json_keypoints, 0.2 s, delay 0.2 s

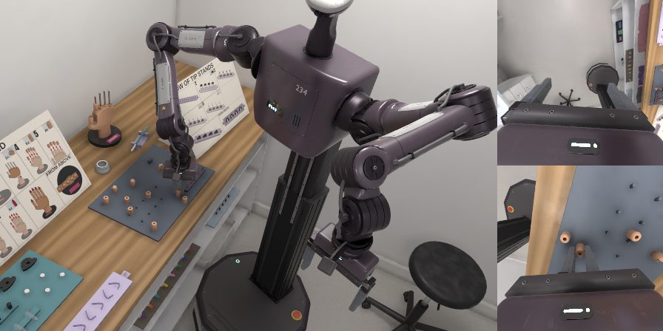R 250 -281 878, 0 0 -100, 72 -70 0, 17. L 473 412 1324, 0 0 -100, 0 -100 0, 110. Base. Camera 1032 569 2064, -60 -44 -66, -69 71 15
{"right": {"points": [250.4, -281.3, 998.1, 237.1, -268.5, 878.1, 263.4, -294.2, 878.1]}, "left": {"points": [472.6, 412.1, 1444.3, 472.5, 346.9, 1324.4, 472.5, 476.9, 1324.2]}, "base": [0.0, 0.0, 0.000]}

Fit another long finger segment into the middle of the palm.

{"right": {"points": [254.2, -284.0, 1017.7, 247.0, -276.9, 897.7, 261.5, -291.1, 897.7]}, "left": {"points": [472.3, 412.0, 1444.4, 472.3, 346.8, 1324.5, 472.3, 476.8, 1324.4]}}
